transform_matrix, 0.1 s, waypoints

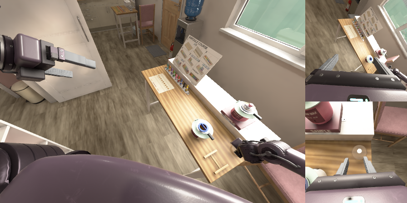R 412 -421 114, 39 -37 -84, -69 -72 0, 45. L 320 300 576, 66 -31 -69, 3 -90 44, 110. Base. Camera 124 20 769, 58 16 -80, 27 -96 0
right matrix: 0.608 -0.693 0.387 0.412 -0.584 -0.721 -0.373 -0.421 0.537 0.000 -0.843 0.114; gripper: 0.045
left matrix: 0.752 0.034 0.658 0.320 0.309 -0.900 -0.308 0.300 0.582 0.435 -0.687 0.576; gripper: 0.110
base: 0.000 0.000 0.000

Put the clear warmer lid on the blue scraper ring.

right matrix: 0.567 -0.738 0.367 0.416 -0.616 -0.675 -0.405 -0.431 0.547 0.004 -0.837 0.100; gripper: 0.052
left matrix: 0.752 0.033 0.659 0.320 0.309 -0.900 -0.308 0.301 0.583 0.435 -0.686 0.576
